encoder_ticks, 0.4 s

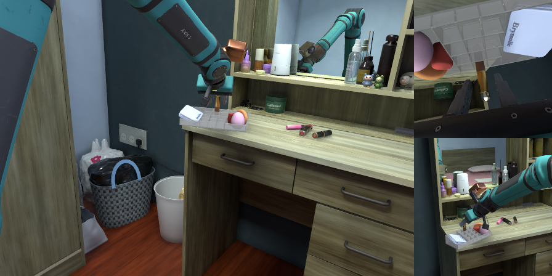R joints -52 18 98 44 20 -55, 577 747 83, 25 72 -65, -94 33 0, 40. Camera 339 -283 296, 19 93 -32, 98 -18 5
1457,2258,3167,2553,2278,1422,40

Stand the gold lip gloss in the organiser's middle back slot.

1473,2183,3188,2486,2328,1487,40
